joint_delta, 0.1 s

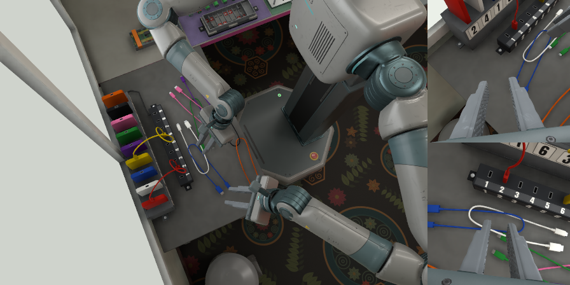R joints 76 8 -104 114 47 -86 102, 506 76 105, 39 7 -92, 18 -98 0, 25. L joints 82 76 -107 134 54 -41 29, 498 283 176, 44 -39 -81, -67 -74 0, 33. Torso joints 801. Base. Camera 609 388 1226, -12 -27 -96, -91 42 0

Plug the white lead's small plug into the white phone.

R522546494517540571367500 L498450521541463356669498 B500500500
